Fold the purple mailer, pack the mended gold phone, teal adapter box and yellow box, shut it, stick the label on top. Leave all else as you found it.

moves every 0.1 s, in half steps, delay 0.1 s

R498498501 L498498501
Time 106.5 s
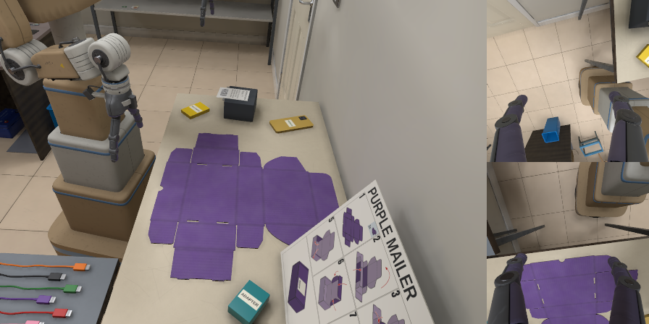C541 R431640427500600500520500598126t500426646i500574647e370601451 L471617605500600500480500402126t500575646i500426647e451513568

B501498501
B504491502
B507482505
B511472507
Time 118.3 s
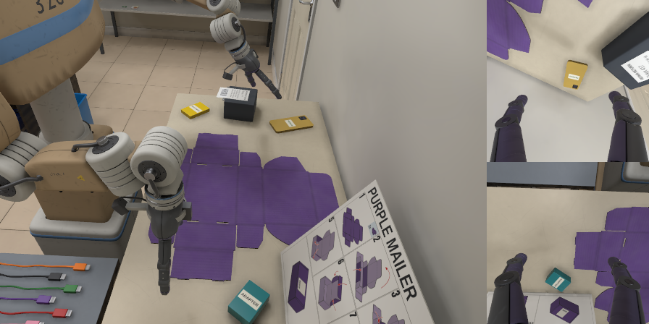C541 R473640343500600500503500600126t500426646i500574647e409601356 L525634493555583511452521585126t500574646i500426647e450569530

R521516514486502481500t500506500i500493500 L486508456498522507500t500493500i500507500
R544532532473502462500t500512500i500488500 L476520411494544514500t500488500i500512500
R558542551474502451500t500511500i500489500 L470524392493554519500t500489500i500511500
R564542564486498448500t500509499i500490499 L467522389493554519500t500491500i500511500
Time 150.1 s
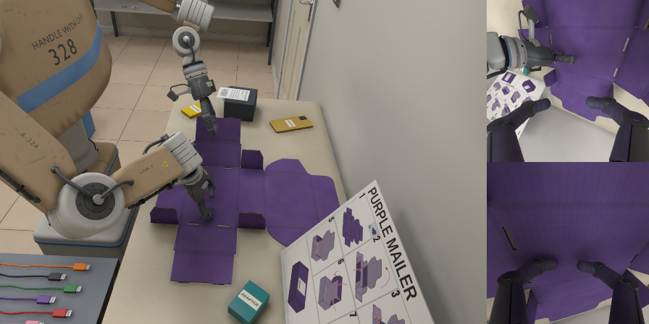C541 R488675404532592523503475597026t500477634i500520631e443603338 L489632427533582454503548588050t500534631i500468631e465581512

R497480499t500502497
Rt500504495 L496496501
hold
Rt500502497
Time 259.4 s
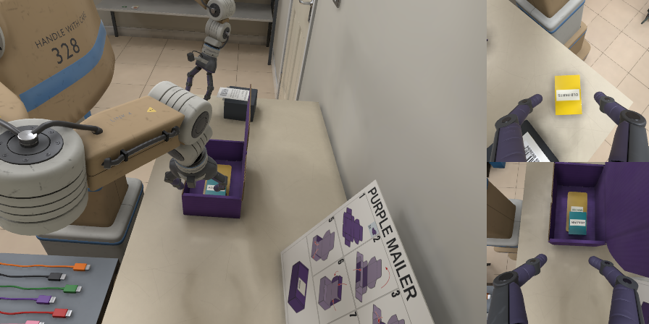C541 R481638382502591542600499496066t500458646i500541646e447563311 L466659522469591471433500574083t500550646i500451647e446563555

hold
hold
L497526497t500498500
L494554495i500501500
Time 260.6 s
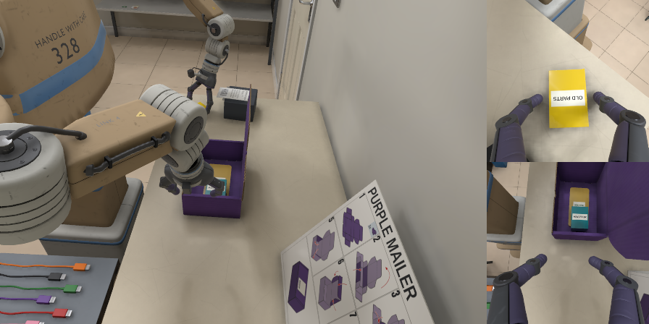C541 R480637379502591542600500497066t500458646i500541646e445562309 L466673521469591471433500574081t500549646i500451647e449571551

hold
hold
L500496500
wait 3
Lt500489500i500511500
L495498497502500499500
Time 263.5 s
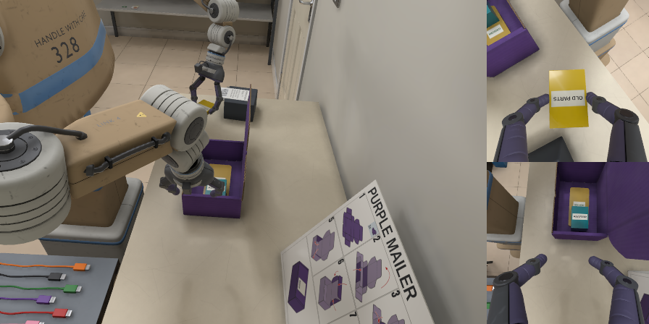C541 R480637379501591542600500497066t500458646i500541646e446562309 L476653491478591465415499552054t500536646i500465646e453565548

L521468380499468498500e537504451
L520472378498468501500e542504439
L520478378498470501500e542508428
L525488379499470498500
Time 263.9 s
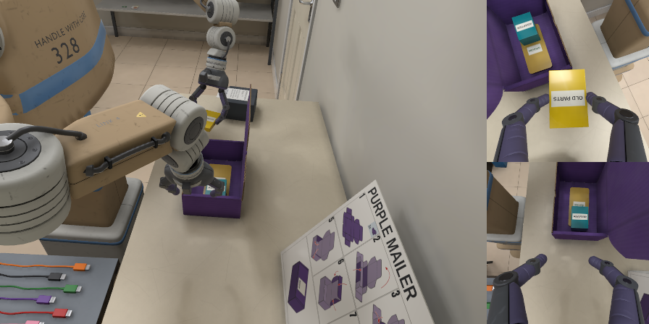C541 R480637379502591542600500496066t500458646i500541646e445562309 L481648466486591460405499532054t500536646i500465646e461566538

L530498382499468498500
L537510386500466500500
L541516397500468500500
L526512435499480498500
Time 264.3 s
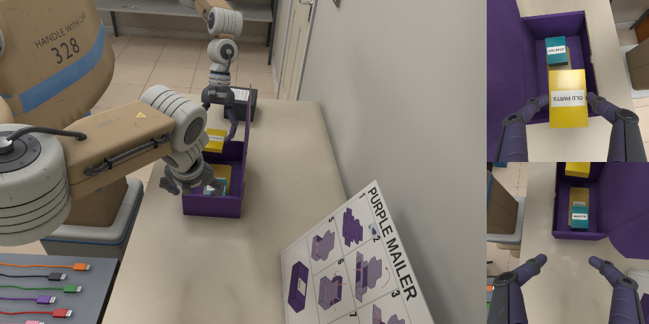C541 R480637379502591542600500496066t500458646i500541646e445562309 L489648441495591459400499510054t500536646i500465646e468570519

L507504477
L501498502
hold
L499502504
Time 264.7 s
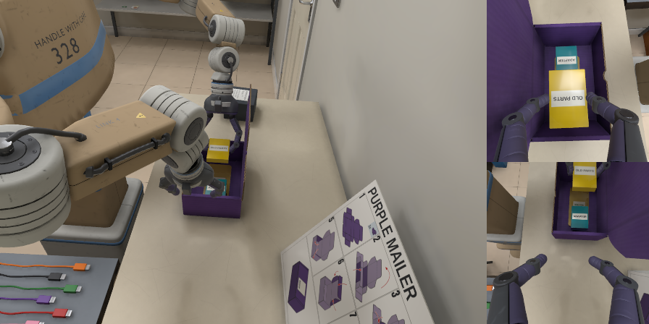C541 R480637379502591542600500496066t500458646i500541646e445562309 L491650435498591458400500504054t500536646i500465646e470572511

L497520505499500498500
L495540510
L497552509497500499500e494526495
L497558505
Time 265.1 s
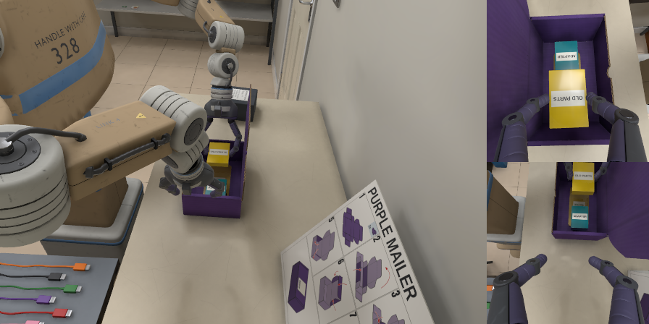C541 R480637379501591542600500497066t500458646i500541646e445562309 L491654436499591458400500504054t500536646i500465646e469575512

L496552501
L497544503
L499534503
L498526501
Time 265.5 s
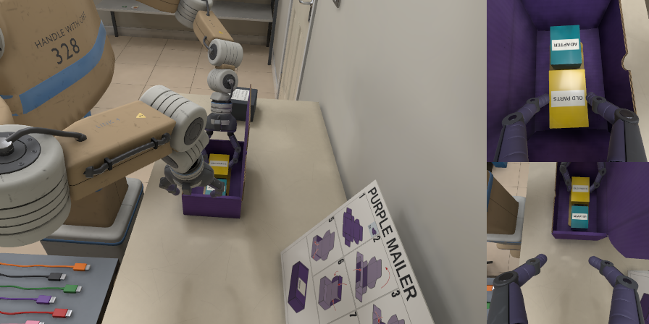C541 R480637379502591542600500496066t500458646i500541646e445562309 L491667436499590457400500504054t500536646i500465646e467580510

L498516501
L497510503
L497504503
hold
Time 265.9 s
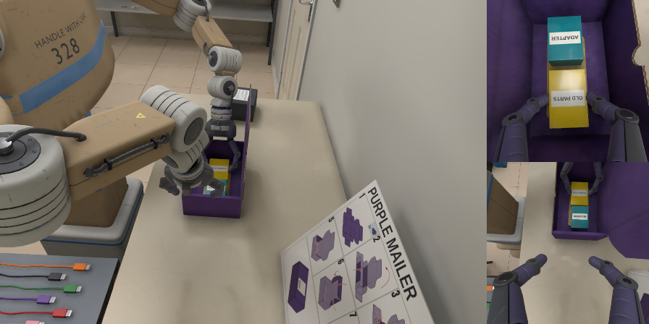C541 R480637379502591542600500497066t500458646i500541646e445562309 L491670436499590457400500504054t500536646i500465646e466583509

hold
hold
L499498503
hold
L497498503
L497498503
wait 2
Lt500493499i500511499
L498496501502502499500t500501500i500501500
L497496499t500502500i500498500
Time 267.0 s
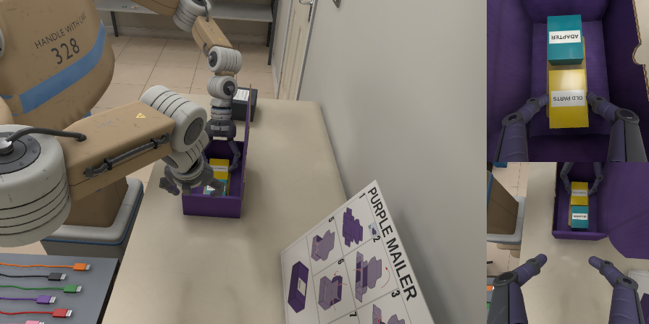C541 R480637379502591542600500497066t500458646i500541646e445562309 L491670436499590457400500504055t500536646i500465647e466583509

L496496499t500504500i500496500
L496488499t500507500i500492500
L496478501t500507500
L498456501t500504500
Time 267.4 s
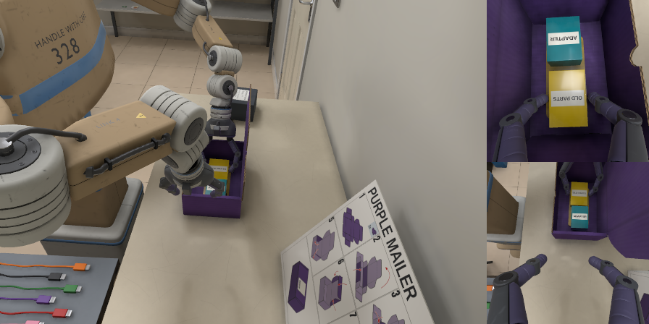C541 R480637379501591542600500497066t500458646i500541646e445562309 L491669436499591458400501505067t500542646i500459647e466583508

L498436501501500502500
L498418501e516452510
L498416501e515452508
L499442503e508468506
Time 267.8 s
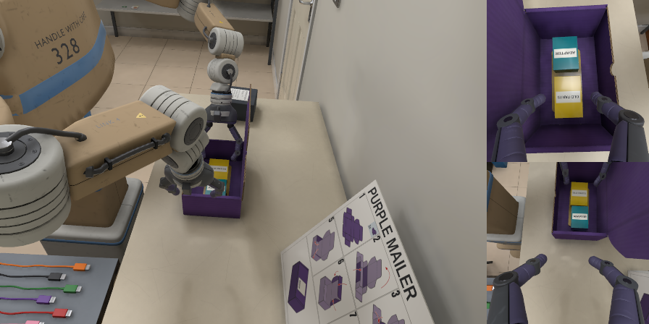C541 R480637379501591542600500497066t500458646i500541646e445562309 L491656436498591458400500504072t500545646i500456647e468576511

Le504486499
hold
hold
R520458490521500500500t500506500i500494500 L482478550488496502500t500494500i500506500
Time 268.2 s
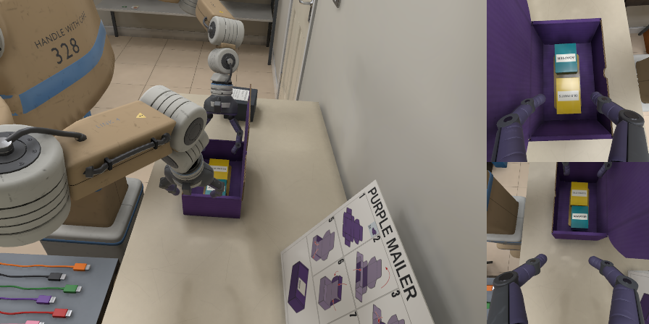C541 R480637379501591542600500497066t500458646i500541646e445562309 L491651436498591458400500504072t500545646i500456647e469572512

R542420480544500501500t500512500i500488500 L469458600477492505500t500488500i500512500
R557406482556502499500t500512500i500488500 L471452629471494509500t500488500i500512500
R563410488560502496500t500512500i500488500 L488454634471496509500t500488500i500512500
R571426505560502496500t500510500i500489500 L511454629469498510500t500488500i500512500e434474605
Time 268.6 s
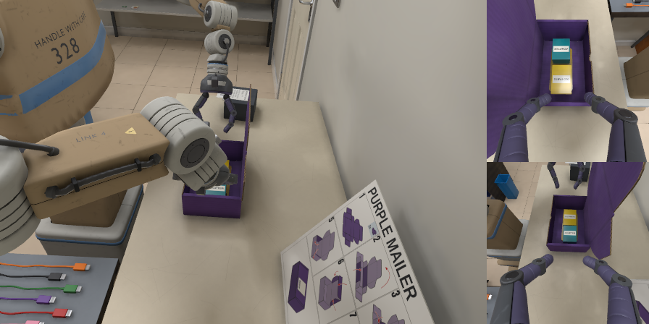C541 R489623376502575567600501496044t500470646i500530646e440561304 L486643455497584445400497500049t500533646i500467647e462572534

R575442525560500496500t500507498i500489498 L532448614468498510500t500497499i500505499
R575462552561500495500t500503500i500497500 L555432589459496504500t500488496i500519494
R565476566555502495500t500507499i500491498 L571420553453494498500t500497500i500505499
R538488549537502497500t500516495i500479492 L576412501451496492500t500487496i500518494
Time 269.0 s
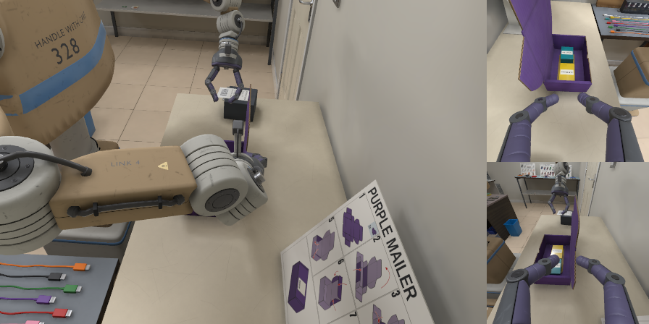C541 R504612384503542591600500496025t500479645i500521645e444566309 L495631475496567426400493499022t500521644i500482644e450567551

Rt500502500i500496500 L569412453453500490500t500502502i500496503
Rt500493502i500508503 L556422417453506490500t500495499i500508498
R496498499502502499500i500513505 L545436408456510493500t500506503i500491504
L526460435470506497500
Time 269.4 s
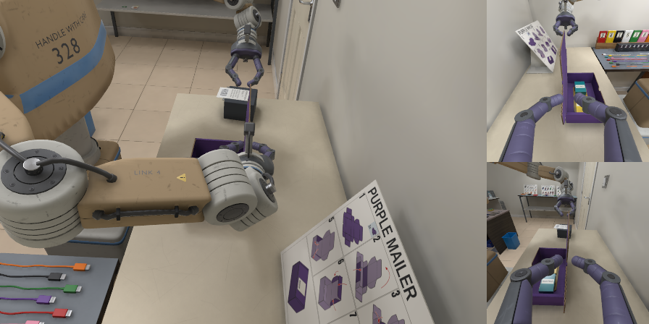C541 R508611388504531595600500496018t500482645i500516645e447571314 L509614465497539408400499503013t500517644i500487644e454569546

L510482472487502498500
L497494499
Li500499500
hold
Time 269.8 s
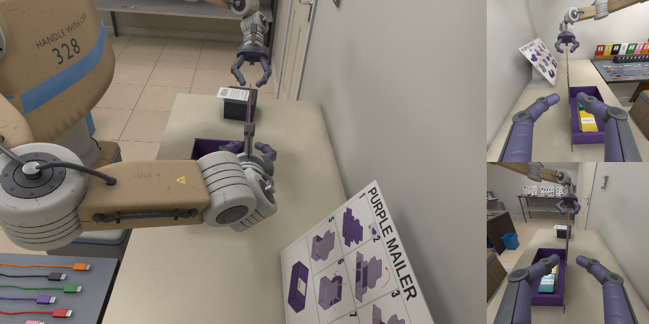C541 R508611388505531595600500495025t500479646i500521646e447571313 L511611459495531405400500505026t500522646i500479647e458571540

hold
L497498497
R496496501 L497498497
hold
hold
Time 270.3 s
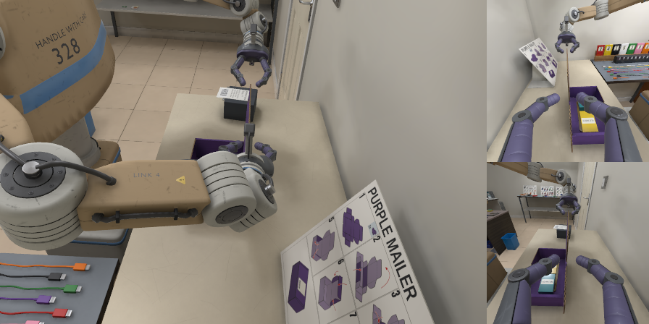C541 R508611388505531595600500495025t500479646i500521647e447571313 L511611459496531405400500505026t500522646i500479647e458572540

hold
R498496515501500502500 L498498486
R499498530 L497498471499500503500
R501498542501500502500 L496498461
R499496542 L496496459501500502500
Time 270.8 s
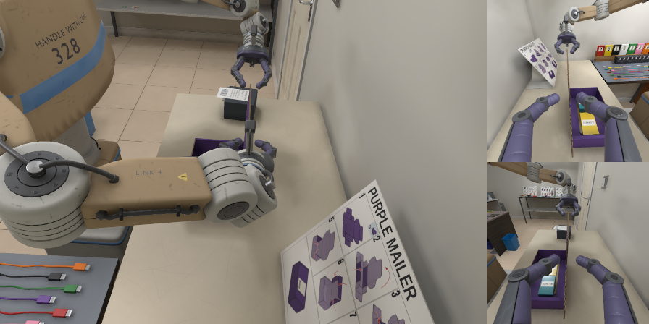C541 R508611391504531595600501495025t500479646i500521647e448572315 L511611456495530405400499505026t500522646i500479647e459572539

R497496545 L495494458
R498498540 L494496460
R498496526 L494498475
R497496509 L497498490
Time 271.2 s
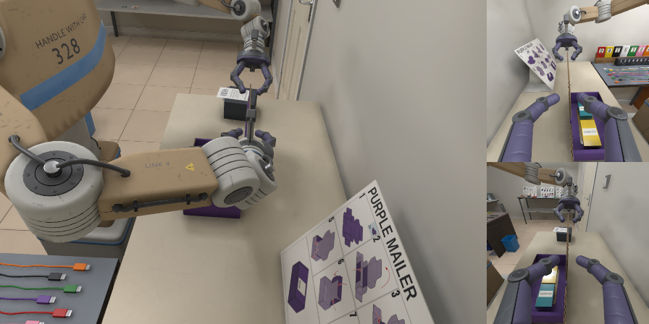C541 R509611400504531595600501495025t500479646i500521647e450574318 L511611447495531405400498505026t500522646i500479647e461574535

hold
hold
Rt500504500i500495500 L496496501t500495500i500505500
hold
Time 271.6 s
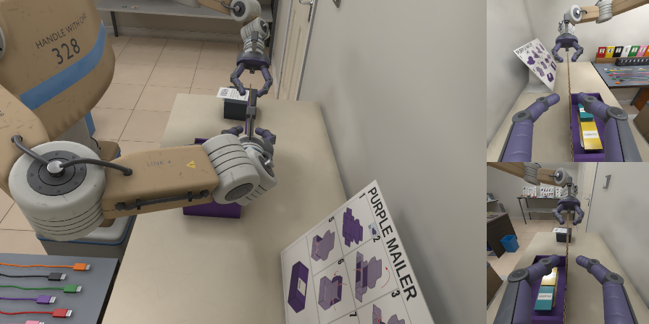C541 R509611401504531595600501495025t500479646i500521647e450574319 L511611446495531405400498505026t500522646i500479647e461575534

R496498501t500504500i500495500 Lt500495500i500505500
Rt500504500i500495500 Lt500495500i500505500
Rt500504500i500495500 Lt500495500i500505500
Rt500504500i500495500 Lt500495500i500505500
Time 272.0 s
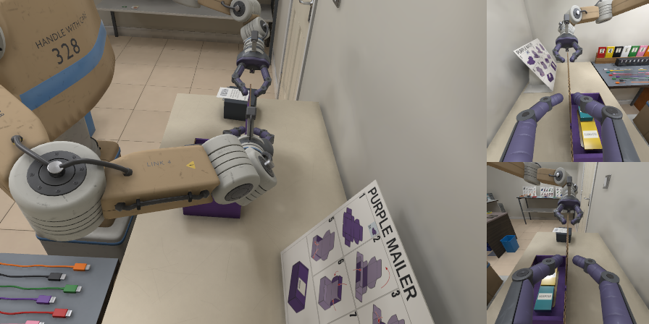C541 R509611401504531595600501495014t500484646i500515647e450575319 L511611446495531405400498505014t500515646i500485647e461574534

Rt500504500i500495500 Lt500495500i500505500
Rt500504500i500495500 Lt500495500i500505500
Rt500504500i500495500 Lt500494500i500505500
Rt500504501i500499500 Lt500499499i500501499
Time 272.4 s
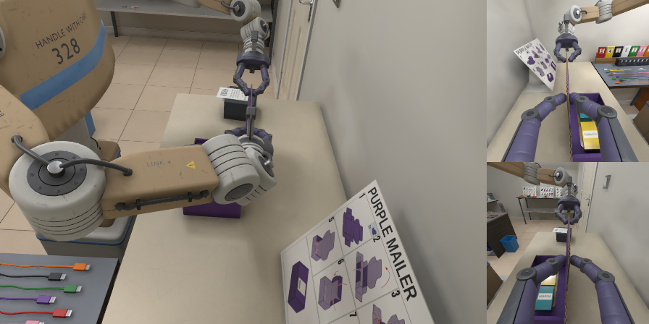C541 R509611401504531595600501495003t500490646i500509647e450575319 L511611446495531405400498505001t500509647i500491647e461574534

Rt500504500 Lt500493496i500510495
Rt500502499i500494498 Lt500487493i500519490
Rt500507495i500483492 Lt500483491i500524486
Rt500513492i500474486 Li500523487
Rt500516491i500474485 Li500523487
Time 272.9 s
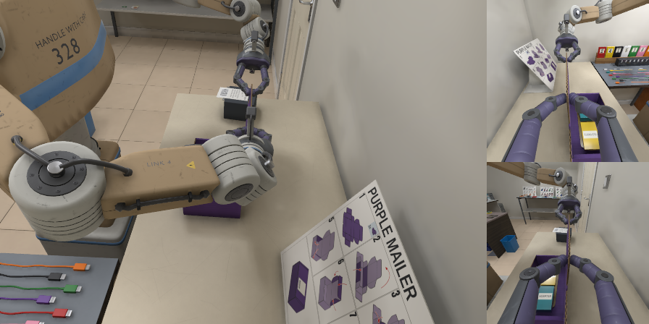C541 R509611401504531595600501495000t500492646i500508647e450575319 L511611446495531405400498505000t500507646i500493646e461575534

Ri500476486
Rt500515492
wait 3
R497498499
hold
R496498499499500498500 L494498502501500496500
R483500499498500480500e483502480 L482498502499500477500
R468500499498500459500e463510461 L470500503498500459500e469512541
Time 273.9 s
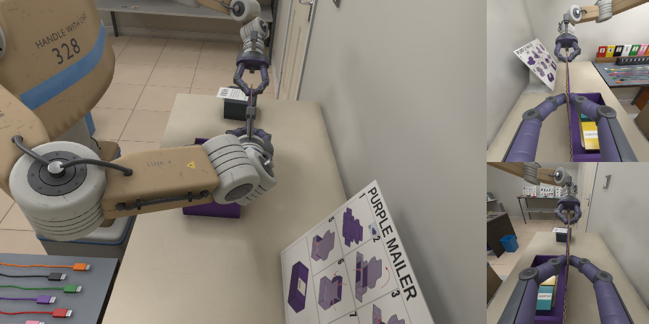C541 R509611401505531595600500495000t500493645i500506646e450575319 L511611446496531405400501505000t500507645i500493646e461575535

R460504500498500446500e453518456 L461502504496500447500
R460506500497500444500 L461506504497500444500
R465510501497500444500 L465510503497500444500
R466516500497500444500 L468516504497500444500
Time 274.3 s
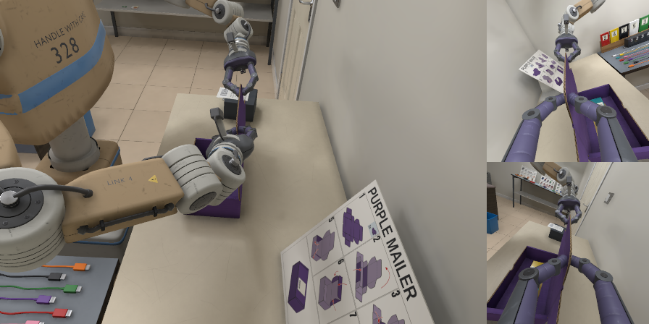C541 R502611402516529594593463496000t500493645i500506646e441577310 L504611446507528404407538505000t500507645i500493646e453578544

R468520499497500444500 L470520503498500446500
R471524501497500444500 L471524503497498444500
R477528499496500447500 L476528503497498444500
R481530500496500447500 L480530502498500446500
